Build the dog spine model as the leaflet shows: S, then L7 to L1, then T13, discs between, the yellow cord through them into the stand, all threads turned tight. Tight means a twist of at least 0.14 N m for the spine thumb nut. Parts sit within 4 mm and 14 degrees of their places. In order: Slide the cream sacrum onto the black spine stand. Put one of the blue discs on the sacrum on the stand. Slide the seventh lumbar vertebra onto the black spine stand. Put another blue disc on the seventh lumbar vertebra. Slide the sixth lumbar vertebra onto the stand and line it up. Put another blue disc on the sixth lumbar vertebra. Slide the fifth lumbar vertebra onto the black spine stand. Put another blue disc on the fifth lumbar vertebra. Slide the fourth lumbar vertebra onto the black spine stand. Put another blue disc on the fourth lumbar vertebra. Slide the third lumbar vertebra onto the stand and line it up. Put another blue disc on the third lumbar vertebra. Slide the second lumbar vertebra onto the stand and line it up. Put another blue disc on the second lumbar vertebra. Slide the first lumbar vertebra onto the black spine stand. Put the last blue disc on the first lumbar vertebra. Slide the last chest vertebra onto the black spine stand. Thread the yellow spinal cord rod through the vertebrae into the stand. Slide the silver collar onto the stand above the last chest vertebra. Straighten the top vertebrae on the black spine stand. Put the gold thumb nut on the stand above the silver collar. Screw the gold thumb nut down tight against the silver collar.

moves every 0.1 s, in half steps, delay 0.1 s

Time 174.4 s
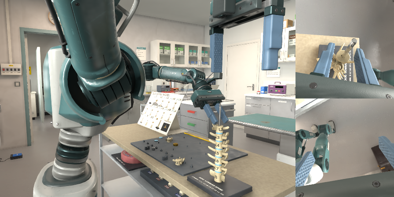C506 R539499338500600501532500405110e483465291 L560540420527572436408500461035e500491515

L500520500500486500500
hold
L500506500
hold
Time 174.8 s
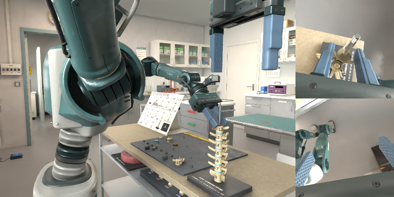C506 R539499338500600501532500405110e483464291 L560543420535571440413500450035e500487515

L500502500500500500497
hold
L500500500500500500497
hold
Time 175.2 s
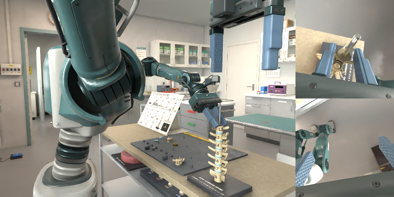C506 R539499338500600501532500405110e483464291 L560543420535571440414500450029e500487515

L500500500500500500497
hold
L500500500500500500497
hold
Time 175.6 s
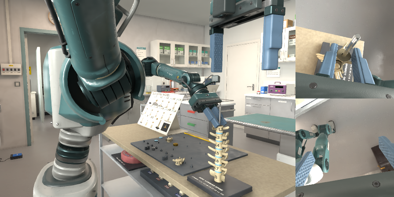C506 R539499338500600501532500405110e483464291 L560543420535571439414500450023e500487515

L500500500500500500497
hold
L500500500500500500497
hold
L500500500500504500497
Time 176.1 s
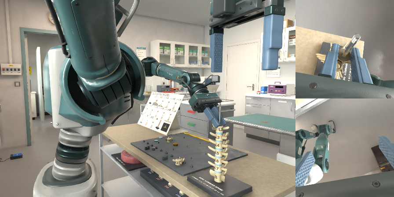C506 R539499338500600501532500405110e483464291 L560543420535571439414500450022e500487515

L500498500500512500500
L500498500500520500500
L498500501500528500500
L497500500500534500500
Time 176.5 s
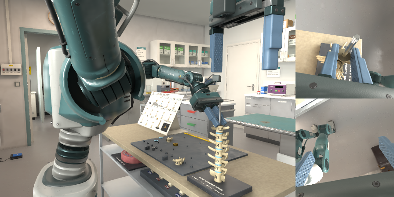C506 R539499338500600501532500405110e483464291 L560542420530571437410500457022e500490515

L499500498500538500500
L499500498500538500500
L497500500500538500500
L497500500500538500500
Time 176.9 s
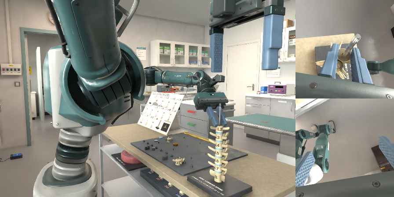C506 R539499338500600501532500405110e483464291 L560542420510571431401500486022e502499514

L497500500500538500500
L497500500500536500500
L497500500500536500500
L497500500500538500500
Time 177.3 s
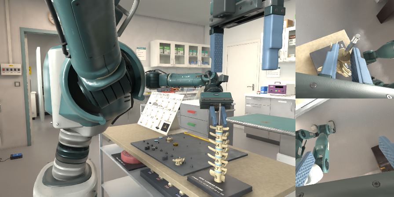C506 R539499338500600501532500405110e483464291 L559542420491571430401499513022e506504508

L497500500500538500500
L498500501500536500500
L498502501500536500500
L498502501502534499500
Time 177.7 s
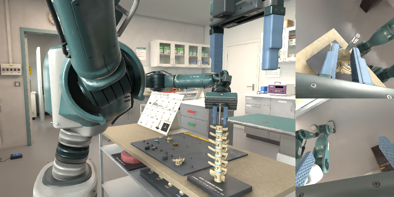C506 R539499338500600501532500405110e483464291 L559542420474571434407499536022e511506499

L498500501500532500500
L498500501500526500500
L498500501500518500500
L500502500502510499500
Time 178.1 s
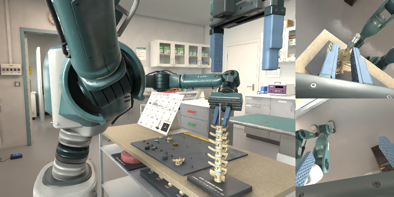C506 R539499338500600501532500405110e483464291 L558542420458571443419499558022e515506489

hold
L500500500500502500500
hold
hold
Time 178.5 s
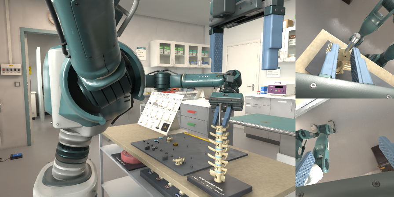C506 R539499338500600501532500405110e483464291 L558542420456571444421499561022e516505486

L500500500500500500511
hold
hold
hold
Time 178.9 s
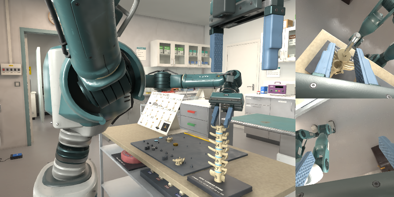C506 R539499338500600501532500405110e483464291 L558542421456571444421499561033e516505486

L500498500
L510486512
L520472528500500500509
L520468553500494500500
L513476574500490500500
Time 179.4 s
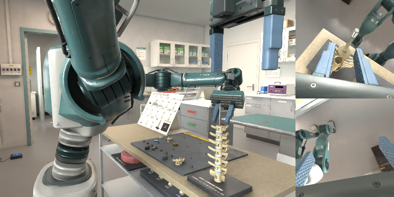C506 R539499338500600501532500405110e483464291 L560539423456571444421499561034e516504485

L497494592500482500500e472496587
L479514596500478500500e455504610
L469528596500476500500
L467532596500476500500
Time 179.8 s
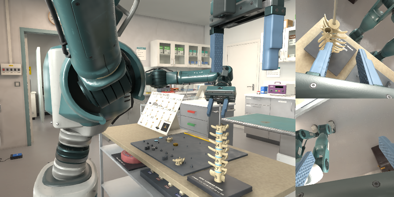C506 R539499338500600501532501405110e483465291 L560538441463571440414499551042e510502501

L467530596500474500500
L467532596500474500500
L467530596500474500500
L467532596500474500500
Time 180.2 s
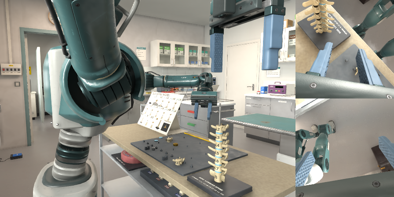C506 R539499338500600501532501405110e483465291 L553545461476571434406500534042e495507522

L467532596500476500500
L467532596500476500500e425504547
L466532599500474503500
L467532596500474503500
